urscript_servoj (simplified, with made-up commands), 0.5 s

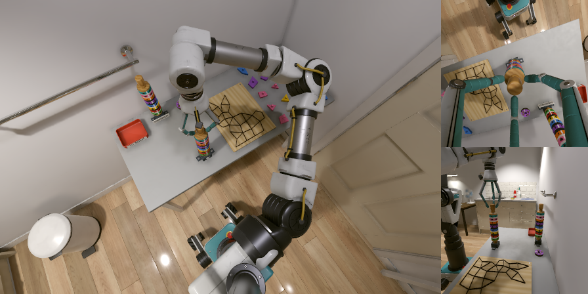R joints 127 52 -89 103 -67 108 -158, 464 -196 1062, 0 0 -100, 84 54 0, 44, tips 0 -29 199, 25 14 199, -24 14 199. Torso joints 222. Camera 167 -44 1717, 27 -23 -93, -64 -77 0
servoj([2.2243, 0.9105, -1.5452, 1.8055, -1.1712, 1.8928, -2.7525])
rq_move(190)
set_thumb([0.000, -0.029, 0.199])
set_index([0.025, 0.014, 0.199])
set_middle([-0.024, 0.014, 0.199])
set_torso([0.222])

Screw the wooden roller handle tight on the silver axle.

servoj([2.2229, 0.9113, -1.5438, 1.8065, -1.1701, 1.8929, -2.7583])
rq_move(221)
set_thumb([0.000, -0.017, 0.199])
set_index([0.015, 0.008, 0.199])
set_middle([-0.015, 0.009, 0.199])
